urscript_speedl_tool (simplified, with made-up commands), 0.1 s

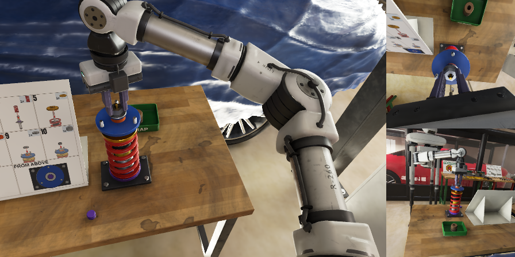R -132 434 461, -1 100 0, 83 1 55, 23. Camera 1446, 7 73 68, 99 -10 0

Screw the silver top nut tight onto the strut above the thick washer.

speedl(in_tool([0.000, -0.001, 0.000, 0.00, 0.02, 0.33]), a=5)
rq_move(225)
